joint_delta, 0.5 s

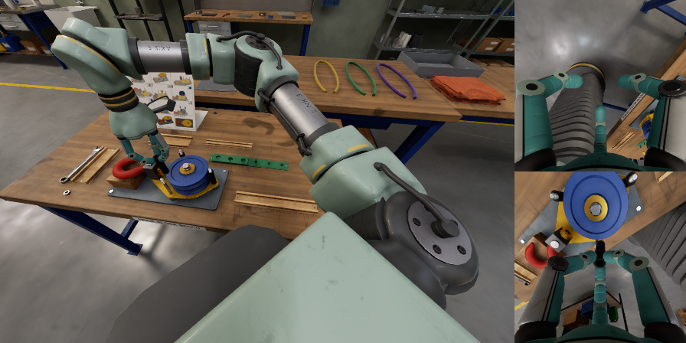R joints 102 14 -88 84 -119 119 53, 517 -25 1027, 0 0 -100, -93 38 0, 13, tips 0 -15 146, 12 7 146, -13 8 146. L joints 129 69 -114 106 -115 121 0, 415 411 1055, 0 -1 -100, 100 9 0, 57, tips 0 36 138, 32 -18 138, -32 -18 138. Torso joints 330. Base. Head -37 50. Camera 88 -44 1360, 51 -39 -77, -60 -80 0

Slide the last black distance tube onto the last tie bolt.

R486460495459493487509487t500513493i485491490m516491490 L500500500501500500501499t500500500i500500500m499500500 B500500500 E500500
